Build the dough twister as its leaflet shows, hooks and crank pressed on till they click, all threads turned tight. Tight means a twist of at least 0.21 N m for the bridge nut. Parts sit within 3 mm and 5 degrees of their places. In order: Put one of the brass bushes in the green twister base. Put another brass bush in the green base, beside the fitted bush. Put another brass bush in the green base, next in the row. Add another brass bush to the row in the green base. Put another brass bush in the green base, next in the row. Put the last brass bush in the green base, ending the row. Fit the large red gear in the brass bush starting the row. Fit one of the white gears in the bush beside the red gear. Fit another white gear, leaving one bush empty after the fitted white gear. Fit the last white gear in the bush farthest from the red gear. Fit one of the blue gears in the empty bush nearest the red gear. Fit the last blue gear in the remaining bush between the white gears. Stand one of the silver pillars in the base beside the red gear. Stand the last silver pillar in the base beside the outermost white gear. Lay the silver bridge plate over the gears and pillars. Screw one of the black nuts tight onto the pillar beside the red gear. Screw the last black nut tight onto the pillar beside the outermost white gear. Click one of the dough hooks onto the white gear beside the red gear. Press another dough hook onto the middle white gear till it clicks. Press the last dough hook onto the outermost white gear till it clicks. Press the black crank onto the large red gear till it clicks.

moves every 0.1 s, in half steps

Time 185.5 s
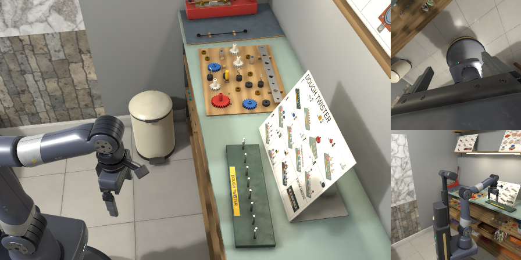C545 R452730419500600500480500402110e370693426

hold
R499496498
R499490498e500490500
R500480500e500478500
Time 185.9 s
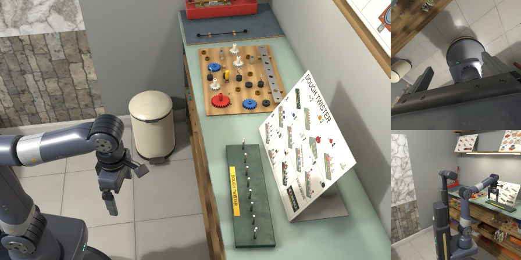C545 R452729419500600500480500402110e370692426

R500468500e500466500
R499460498e500460500
R499452498e502458499
R499446498e503458501
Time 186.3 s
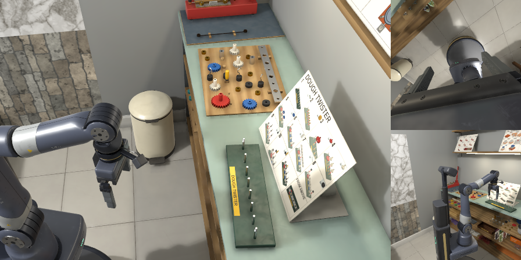C545 R452719419500600500480500402110e371684426

R500452500e502458499
R500460500e500458500
R499456498e500458500
R497458499e500458500
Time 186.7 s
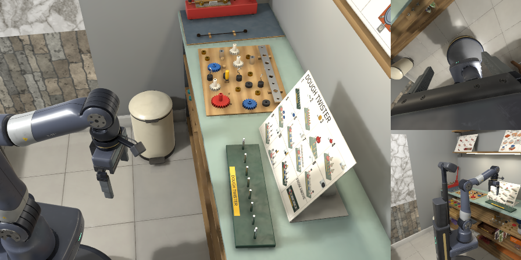C545 R453709419500600500480500402110e371675426

R497458499e500458500
R500456500e500458500
R499458498e500458500
R499460498e500460500
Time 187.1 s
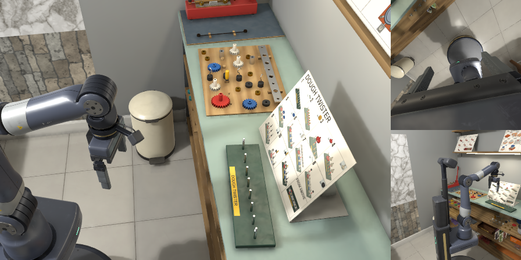C545 R452700419500600500480500402110e371666426

R499460498e500460500
R500460500e500460500
R500460500e500460500
R499460498e500460500
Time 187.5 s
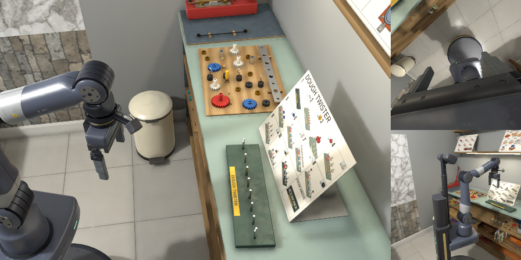C545 R453693419500600500480500402110e371657426

R499460498e500460500
R499462498e498460501
R499460498e500460500
R499458498e500460500
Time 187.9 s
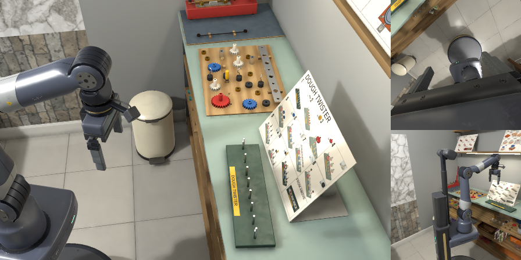C545 R452683419500600500480500402110e371648426

R499458498e500460500
R500464500e498460501
R500472500e496458500
R497482499e496470500
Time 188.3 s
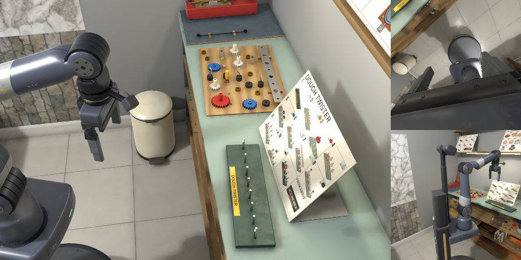C545 R453676419500600500480500402110e371639426

hold
hold
hold
hold
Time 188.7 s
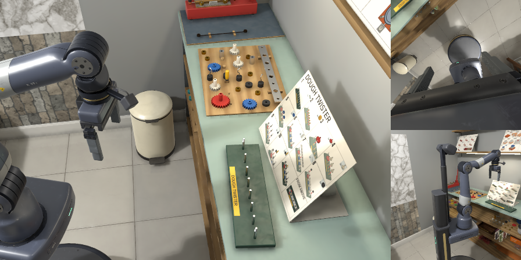C545 R452675419500600500480500402110e370638426

R506512515500500500460
R515528533500502500460
R523544551500502500460
R526556566500502500465
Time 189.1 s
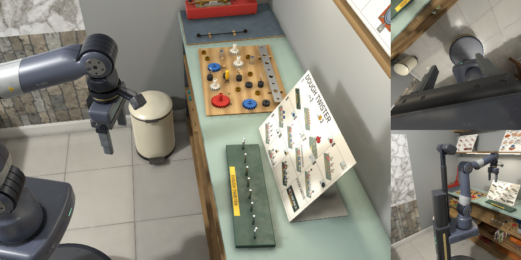C545 R456683428500600500479500402081e372638426

R525562576500504500500
R522562578
R517560578502504499500
R514560580
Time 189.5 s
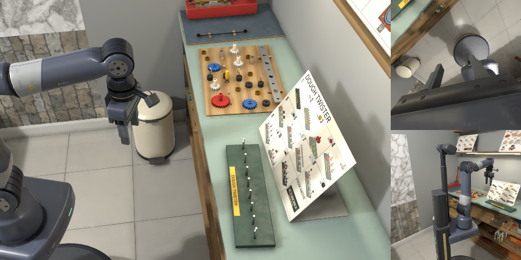C545 R461697445499600500476499403060e377638428

R510562582502504499500
R508560581
R503558581502502499500
R498558584502502499500
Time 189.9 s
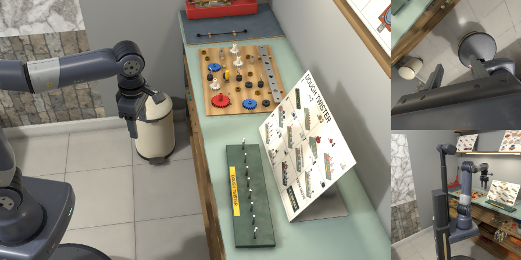C545 R462710463500600500475500403060e383639432

R492558583502504499500
R490558582
R485556582502504499500
R483554582
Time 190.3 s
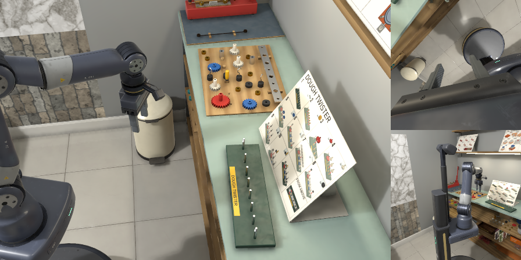C545 R459723482500600500472500404060e388641438

R477554580502502499500
R476552574500502500500
R478540559500502500500
R488526539502502499500
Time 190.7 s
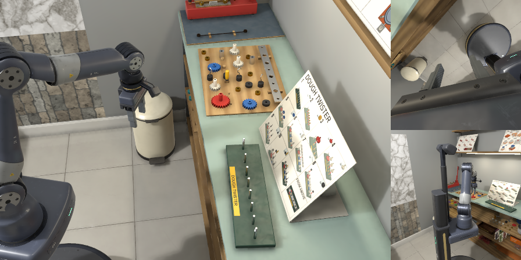C545 R455733497500600499470499404060e392644446

R492512518
hold
hold
hold
hold
